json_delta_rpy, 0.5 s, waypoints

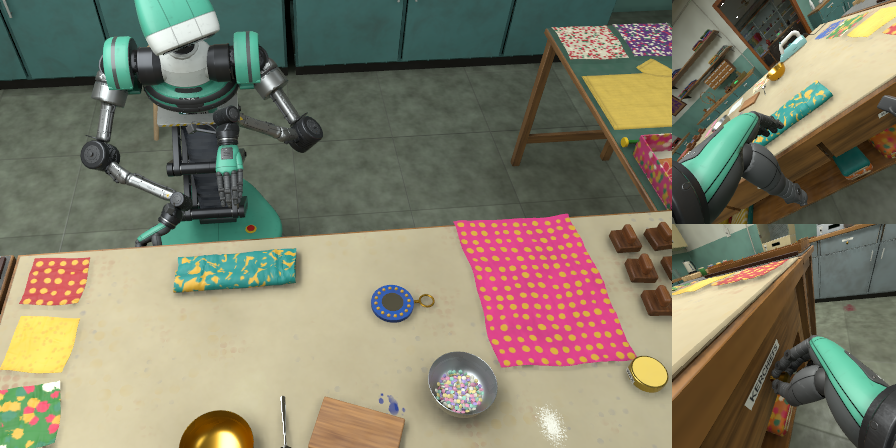R 628 -135 741, 76 -1 -65, -1 -100 0, 4, tips 17 36 124, 26 49 123, 4 59 125, -12 53 122, -28 89 109. L 546 125 960, 26 0 -97, -97 0 -26, 96, tips 15 12 123, 21 -106 124, 5 -107 125, -13 -107 121, -28 -104 102. Base. Camera 1850 300 2270, -66 8 -75, 10 100 1

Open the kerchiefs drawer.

{"right": {"position": {"x": 3.0, "y": 1.4, "z": 1.3}, "rotation": {"roll": 0.0, "pitch": -0.1, "yaw": 0.5}, "grip": 0.00, "thumb": {"thumb_x": 2.7, "thumb_y": 33.9, "thumb_z": -16.0}, "index": {"index_x": -6.9, "index_y": -14.2, "index_z": -6.4}, "middle": {"middle_x": 0.2, "middle_y": -9.7, "middle_z": -4.5}, "ring": {"ring_x": 0.0, "ring_y": -2.0, "ring_z": 0.0}, "little": {"little_x": 0.2, "little_y": -1.4, "little_z": 0.7}}, "left": {"position": {"x": -0.1, "y": 0.4, "z": -0.1}, "rotation": {"roll": -0.1, "pitch": 0.0, "yaw": 0.0}, "thumb": {"thumb_x": -0.1, "thumb_y": 0.0, "thumb_z": 0.0}, "index": {"index_x": -0.1, "index_y": -0.1, "index_z": 0.4}, "middle": {"middle_x": 0.0, "middle_y": -0.1, "middle_z": 0.7}, "ring": {"ring_x": 0.6, "ring_y": -0.1, "ring_z": -0.1}, "little": {"little_x": 0.0, "little_y": 0.0, "little_z": 0.1}}, "base": {"forward": 0.5, "left": 0.4, "turn_left": 0.0}}
